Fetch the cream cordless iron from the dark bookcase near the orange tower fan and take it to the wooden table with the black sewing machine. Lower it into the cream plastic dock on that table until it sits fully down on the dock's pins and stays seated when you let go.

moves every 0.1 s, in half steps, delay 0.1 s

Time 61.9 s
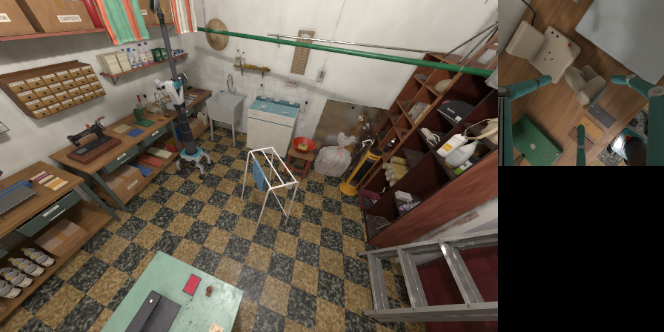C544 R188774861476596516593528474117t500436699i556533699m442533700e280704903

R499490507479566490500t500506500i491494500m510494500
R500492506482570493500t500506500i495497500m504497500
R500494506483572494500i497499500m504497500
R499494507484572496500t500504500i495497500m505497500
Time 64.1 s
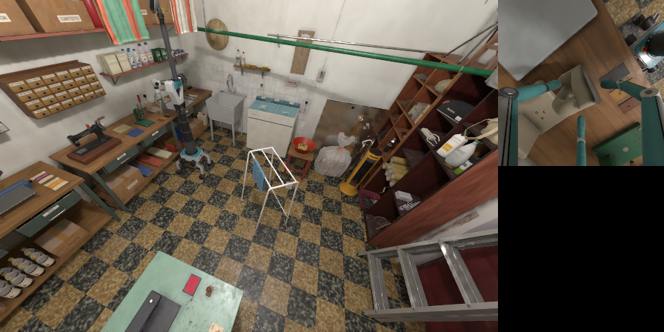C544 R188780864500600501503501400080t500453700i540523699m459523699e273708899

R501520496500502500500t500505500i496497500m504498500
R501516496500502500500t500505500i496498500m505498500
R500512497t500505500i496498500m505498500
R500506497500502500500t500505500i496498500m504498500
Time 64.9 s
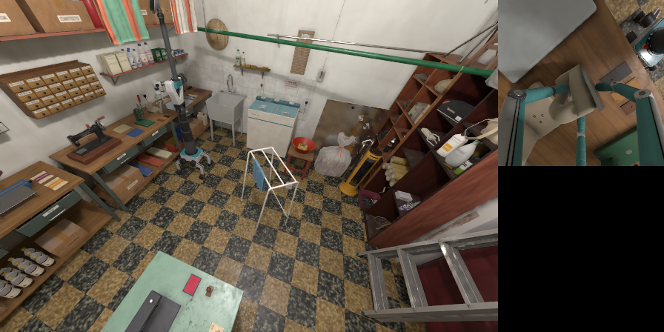C544 R188784863500600500501500400055t500468700i531518699m470517700e273709899

Rt500506500i501500500m505498500
Rt500506500m505498500
Rt500507500m504497500
Rt500507499m505497500
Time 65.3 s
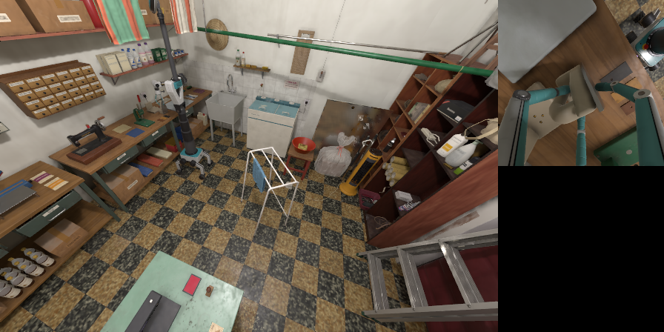C544 R188784864500600500501500400048t500474700i531518700m476514700e273709899

Rt500503499m505497500
Rm505497500
Rm506497500
hold
Ri499500500m507497499
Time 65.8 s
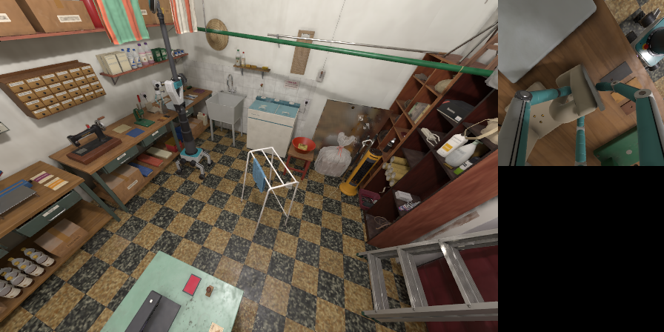C544 R188784863500600500501500400042t500476700i532518700m480510701e273709899

Rm507497499
Ri499500500m507497499
Rm507497499
Rm508497499
Ri499500500m508497499
Rm504500499
Rt500508498i490495498m512495495
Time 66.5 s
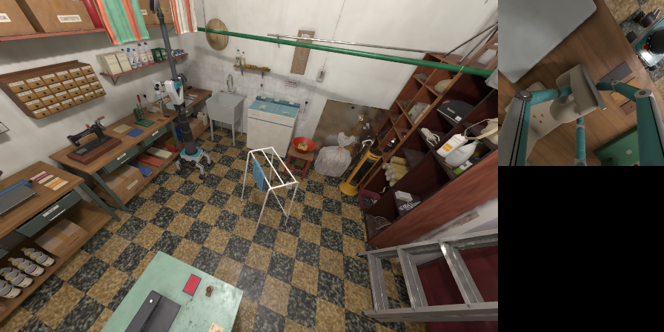C544 R188784863500600500501500400039t500477700i533518700m484507701e273709899

Rt500515495i480489495m521490491
Rt500519493i473485492m528486487
Rt500510497i481490496m518494494
Ri480488495m513499496
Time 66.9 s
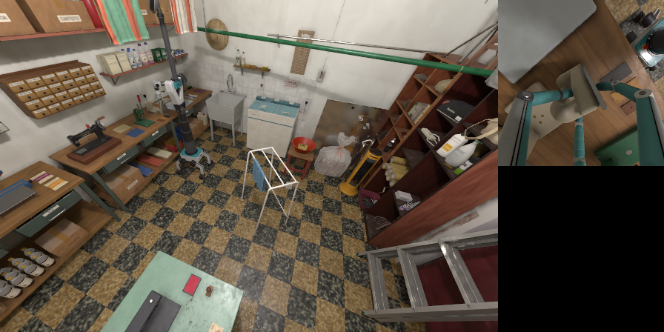C544 R188785863500600500501500400029t500484697i532519700m491500697e273710899

Rt500509498i478486494m515499495
R501494496t500507498i481487495m514501496
hold
R501494496i481486495
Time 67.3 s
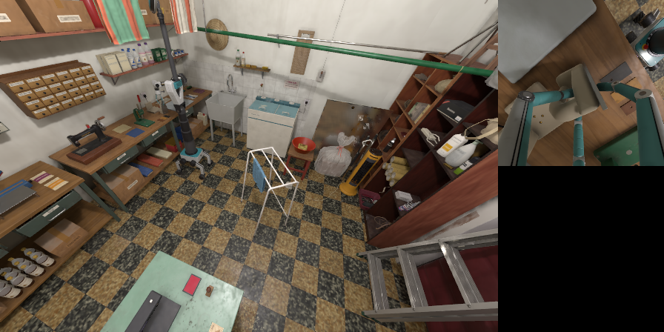C544 R188785864500600500501500400029t500484697i532519700m491499697e273709899

hold
Rt500509497i479485494m517500494
Rt500511496i476483493m519500493
Rt500513496i473482492m521499492
Rm521499492
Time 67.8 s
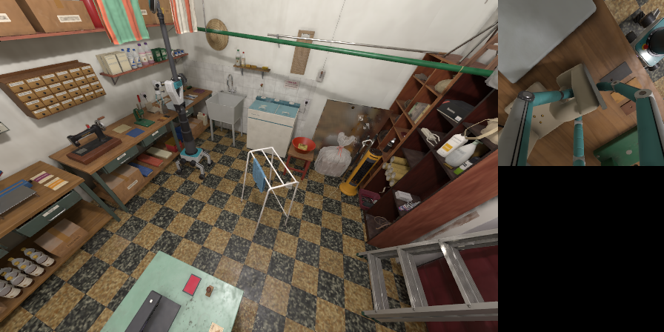C544 R188785863500600500501500400028t500485697i532519700m491499697e273709899

R500490497i475482492
R500484497t500512496m521500492
R500474497
R503460497
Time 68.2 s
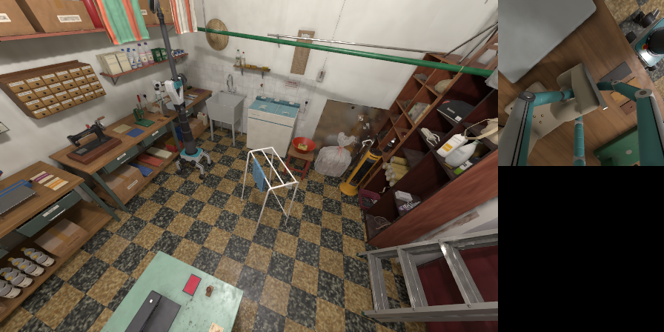C544 R188784863500600500501500400027t500486697i534518700m492499697e273709899

R503448497500502500500
R500436497500508500500i472485492m519494491
R496436499500518500500e496476507
R493444499500532500500e493480504
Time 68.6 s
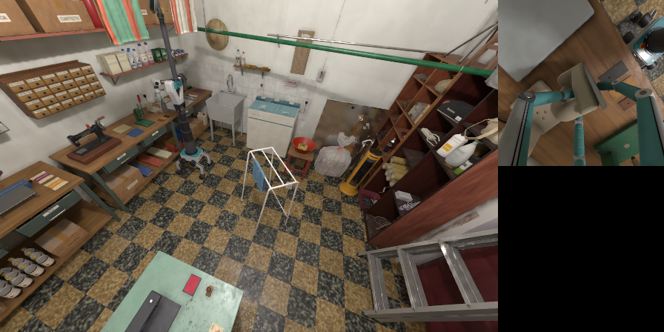C544 R188777863500600500499500400027t500486697i533519700m492498697e273707899

R492458500500546500500i474482492m519497492e493488501
R487470501500560500500i475480492m519499493e493496499
R484478501500570500500m519500493e490502496
R482482501501574501500i475480492e489504494
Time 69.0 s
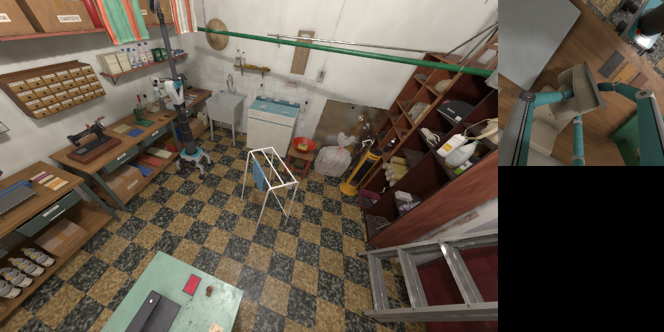C544 R186772864500600499473499404026t500487697i533519699m493497697e271705899

R482484501501576501500e487506493
R483484503500578500500t500511496m519501493e487506493
R483484503500578500500e487506493
R483484503500578500500e484504493
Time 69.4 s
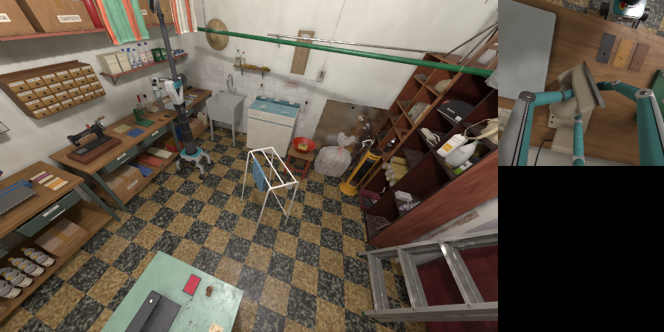C544 R183770865500600500436499423026t500487697i533519699m494497697e269706898

R480484503500578500500
R477486503501578501500
R475486506503578500500i475480492m519502493
R472488506501578499500
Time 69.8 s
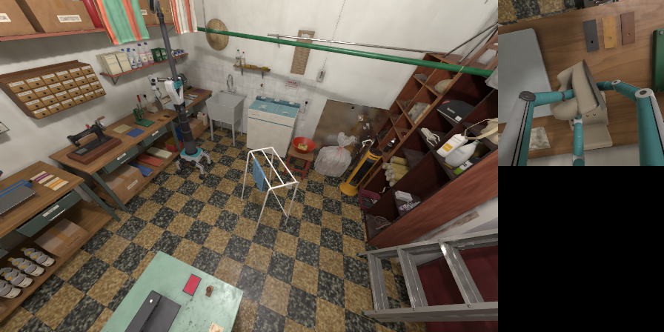C544 R180769866499600500410499457026t500487697i534518699m494497697e266708897

R467490507500578500500
R465492507500578500500t500510496i470487492m517495492
R465492507501578501500
R465492507501578501500
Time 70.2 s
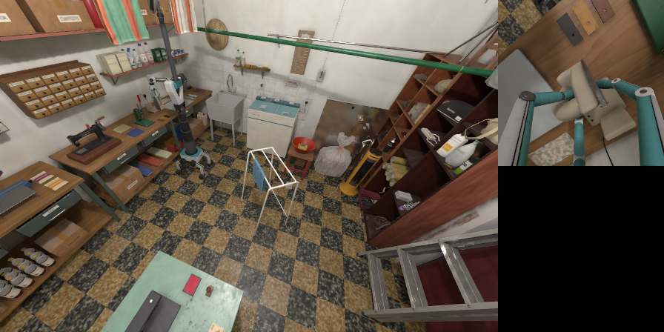C544 R174769867500600500400500499026t500488696i534518700m494498697e262709894

R465492507501578501500i474482492m518497492
R463492508500578500500i477479493m519498492
R463492508500578500500e468504479
R459492510501576501500e465502479
